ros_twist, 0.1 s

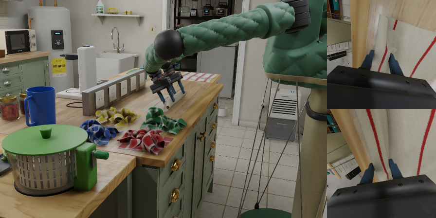R 637 -66 951, -49 0 -87, 87 0 -49, 41. L 638 135 952, -49 -1 -87, 87 0 -49, 41. Base. Camera 139 1725 1400, 30 -91 -28, -95 -32 2

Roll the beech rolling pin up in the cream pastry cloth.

right_twist: {linear: {x: 0.010, y: 0.000, z: -0.005}, angular: {x: 0.01, y: 0.53, z: -0.01}}
right_gripper: {position: 0.035}
left_twist: {linear: {x: 0.017, y: 0.005, z: -0.005}, angular: {x: 0.00, y: 0.53, z: 0.00}}
left_gripper: {position: 0.036}
cmd_vel: {linear: {x: 0.000, y: 0.000}, angular: {z: 0.00}}
